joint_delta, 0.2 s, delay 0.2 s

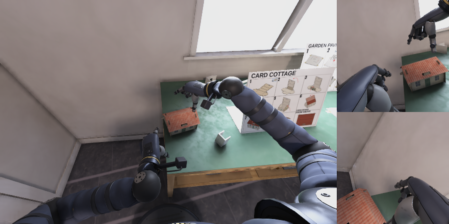R joints 35 49 -32 117 56 -57 8, 550 -166 161, 25 19 -95, 76 58 31, 72, tips 16 -12 123, 15 105 124, 6 44 74, -10 40 66, -21 39 59. L joints 26 19 -78 131 -31 -92 92, 399 -36 95, 44 -37 -82, -90 -22 -38, 72, tips 15 13 123, 15 -105 124, 6 -44 74, -10 -40 66, -22 -39 59. Torso joints 680. Base. Head -10 49. Camera 127 -14 589, 65 -12 -75, -18 -98 0

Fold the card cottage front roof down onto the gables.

R591488495457546409497500t499499500i500500500m500500500r500500500l500500500 L501517512524512496490499t500499500i500498500m500500500r500500501l500500501 B500500500
